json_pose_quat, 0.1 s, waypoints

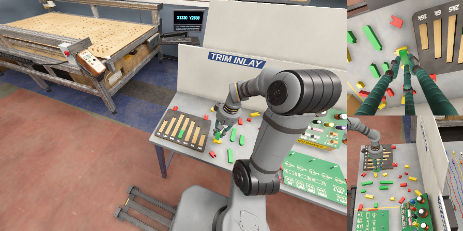R 468 98 58, 0 0 -100, -46 89 0, 27. Base. Camera 12 196 680, 60 23 -77, 35 -94 0
{"arm": {"position": [0.468, 0.098, 0.058], "rotation": [0.002, 0.239, -0.971, 0.000], "gripper": 0.027}, "base": [0.000, 0.000, 0.000]}

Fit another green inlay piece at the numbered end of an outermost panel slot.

{"arm": {"position": [0.454, 0.199, 0.058], "rotation": [0.002, 0.233, -0.972, -0.003], "gripper": 0.024}, "base": [0.000, 0.001, 0.000]}
